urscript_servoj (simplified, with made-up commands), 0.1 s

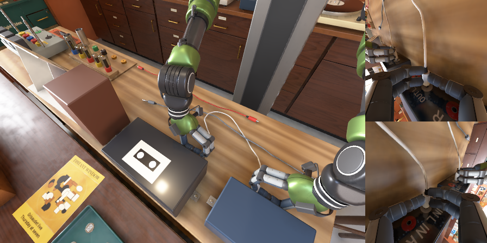R joints -18 22 49 3 -58 -73, 589 40 36, 16 73 -67, -12 69 72, 4, tips 0 -10 126, 12 11 131, -12 11 131. L joints 11 19 54 10 -63 -104, 589 199 37, 15 -73 -67, 13 69 -71, 5, tips 0 11 128, 12 -11 131, -12 -11 131. Torso joints 826. Base. Camera 791 149 500, -46 -41 -79, -60 80 -6
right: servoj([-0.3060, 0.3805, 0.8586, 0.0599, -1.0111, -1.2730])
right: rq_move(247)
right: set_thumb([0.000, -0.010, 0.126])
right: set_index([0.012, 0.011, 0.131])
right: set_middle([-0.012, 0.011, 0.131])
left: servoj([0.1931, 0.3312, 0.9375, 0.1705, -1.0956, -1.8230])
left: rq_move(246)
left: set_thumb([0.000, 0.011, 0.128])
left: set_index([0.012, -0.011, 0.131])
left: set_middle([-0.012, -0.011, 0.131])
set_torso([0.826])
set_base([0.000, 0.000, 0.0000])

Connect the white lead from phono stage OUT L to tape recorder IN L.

right: servoj([-0.2998, 0.4246, 0.7866, 0.0626, -0.9840, -1.2811])
right: rq_move(254)
right: set_thumb([0.000, 0.002, 0.118])
right: set_index([0.012, -0.002, 0.123])
right: set_middle([-0.012, -0.002, 0.123])
left: servoj([0.1880, 0.3719, 0.8734, 0.1708, -1.0714, -1.8210])
left: rq_move(255)
left: set_thumb([0.000, -0.002, 0.121])
left: set_index([0.012, 0.005, 0.118])
left: set_middle([-0.012, 0.005, 0.119])
set_base([0.000, 0.000, -0.0001])
